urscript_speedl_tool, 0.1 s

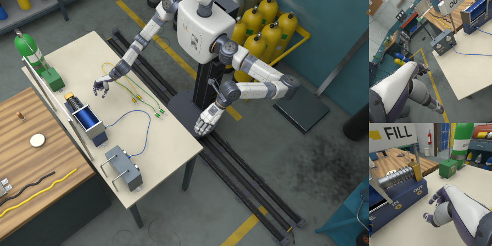R -402 1471 943, -20 76 -61, -95 0 32, 15, tips 15 26 124, 15 68 125, 6 43 74, -10 40 66, -21 39 59. L 180 1250 663, 0 100 0, 75 0 66, 96, tips 15 12 123, 21 -106 124, 4 -106 125, -13 -107 122, -28 -104 102. Base. Camera 1567, 6 88 47, 100 -6 0

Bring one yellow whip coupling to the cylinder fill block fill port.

speedl(in_tool([-0.056, -0.075, -0.030, 0.43, -0.03, -0.55]), a=5) # right
rq_move(215) # right
set_thumb([0.000, 0.000, 0.000]) # right
set_index([0.000, 0.000, 0.000]) # right
set_middle([0.000, 0.000, 0.000]) # right
set_ring([0.000, 0.000, 0.000]) # right
set_little([0.000, 0.000, 0.000]) # right
speedl(in_tool([0.000, 0.000, 0.000, 0.00, 0.00, 0.00]), a=5) # left
rq_move(0) # left
set_thumb([0.000, 0.000, 0.000]) # left
set_index([0.000, 0.000, 0.000]) # left
set_middle([0.000, 0.000, 0.000]) # left
set_ring([0.000, 0.000, 0.000]) # left
set_little([0.000, 0.000, 0.000]) # left
set_base([0.000, 0.000, 0.00])
